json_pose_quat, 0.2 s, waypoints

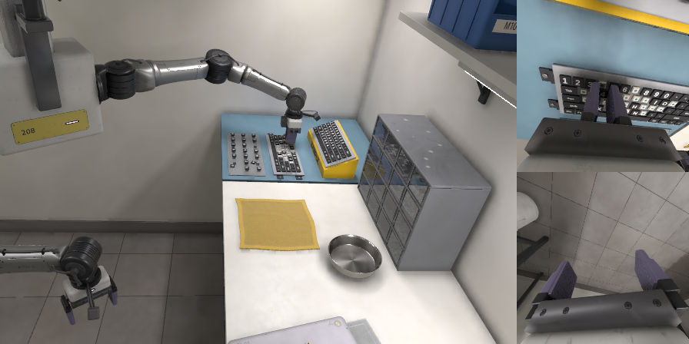R 561 -83 695, 0 0 -100, 0 -100 0, 94. L 267 834 788, 0 0 -100, 84 -54 0, 15. Camera 1301 -225 1591, -63 55 -55, 61 79 9
{"right": {"position": [0.561, -0.083, 0.695], "rotation": [0.000, -1.000, 0.000, -0.001], "gripper": 0.094}, "left": {"position": [0.267, 0.834, 0.788], "rotation": [0.001, 0.877, 0.481, 0.001], "gripper": 0.015}}

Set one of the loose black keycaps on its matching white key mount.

{"right": {"rotation": [0.000, -1.000, 0.000, 0.000]}, "left": {"position": [0.268, 0.839, 0.779], "rotation": [-0.002, 0.877, 0.481, 0.002], "gripper": 0.000}}
